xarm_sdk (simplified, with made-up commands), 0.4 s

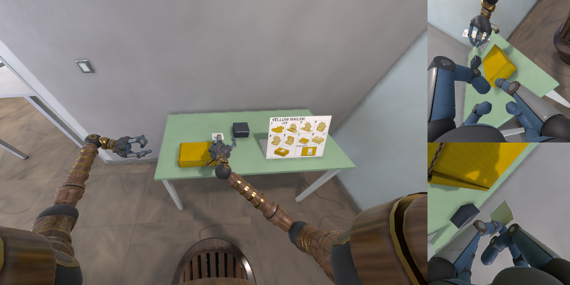R 737 -73 171, 96 0 -26, 26 -1 96, 0, tips 0 -1 175, -26 0 114, 0 13 173, -95 0 179. L 672 358 177, 0 -93 -36, -100 4 -9, 15, tips 0 0 178, 34 0 132, 0 -34 132, -34 0 132. Base. Camera 114 -2 865, 66 -4 -75, -6 -100 0
right.set_servo_cartesian([737.5, -72.5, 171.3, 105.2, -0.2, 89.7])
right.set_gripper_position(0)
right.move_thumb(0.0, -0.6, 175.3)
right.move_index(-25.7, -0.3, 113.7)
right.move_middle(0.1, 13.0, 173.4)
right.move_ring(-94.9, -0.1, 178.7)
left.set_servo_cartesian([672.4, 357.8, 176.6, -166.2, -68.4, -105.1])
left.set_gripper_position(65)
left.move_thumb(0.0, 0.5, 178.4)
left.move_index(33.9, 0.0, 131.9)
left.move_middle(0.2, -34.0, 131.9)
left.move_ring(-34.1, -0.1, 132.0)
base.move(0.0, 0.0, 0.0)

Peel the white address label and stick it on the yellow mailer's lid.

right.set_servo_cartesian([738.0, -75.3, 170.8, 105.2, -0.2, 89.7])
right.move_thumb(0.0, 19.3, 159.5)
right.move_index(-25.9, -0.3, 113.9)
right.move_middle(0.1, -3.2, 163.6)
right.move_ring(-95.0, -0.1, 178.7)
left.set_servo_cartesian([672.8, 355.3, 177.2, -166.1, -68.3, -105.1])
left.move_thumb(0.0, 0.7, 179.0)
left.move_index(34.0, -0.1, 131.8)
left.move_middle(-0.2, -34.4, 132.4)
left.move_ring(-34.2, -0.1, 131.9)
base.move(-10.4, 39.1, -4.4)
